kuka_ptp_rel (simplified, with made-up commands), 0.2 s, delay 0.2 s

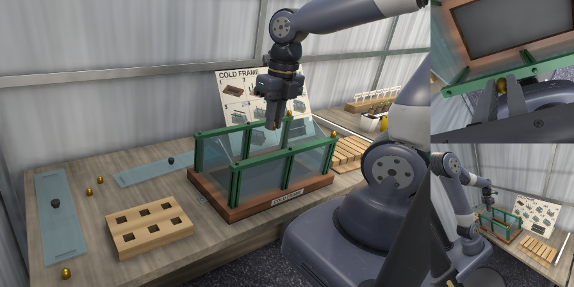R joints -18 0 111 0 68 18, 321 87 228, 0 1 -100, 0 -100 -1, 15. Torso joints 535. Base. Camera -154 569 504, 74 -49 -46, -53 -85 6

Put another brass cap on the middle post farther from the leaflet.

PTP_REL {A1 2.71, A2 0.68, A3 3.37, A4 0.00, A5 -4.06, A6 -2.71}
GRIP(0.0)
